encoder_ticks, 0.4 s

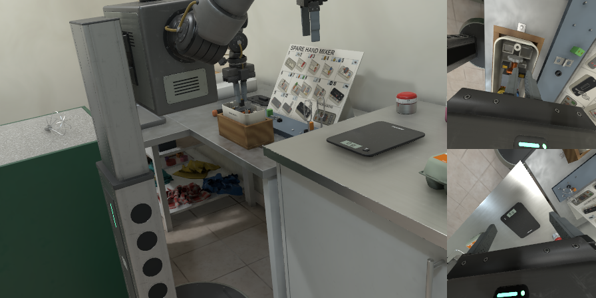R joints 152 37 -122 130 -66 42 -155, 381 -259 399, 0 0 -100, 46 89 0, 110. L joints 108 23 -120 131 -62 -1 103, 395 181 141, 0 0 -100, 100 0 0, 15. Torso joints 775. Base. Camera -366 -1213 568, 40 84 -36, 88 -47 -12
3779,2466,657,3524,1294,2526,284,110,3277,2315,683,3539,1338,2032,3217,15,775,0,0,2048

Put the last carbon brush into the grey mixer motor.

3779,2466,656,3523,1294,2526,283,110,3260,2312,677,3533,1339,2014,3212,0,775,0,0,2048
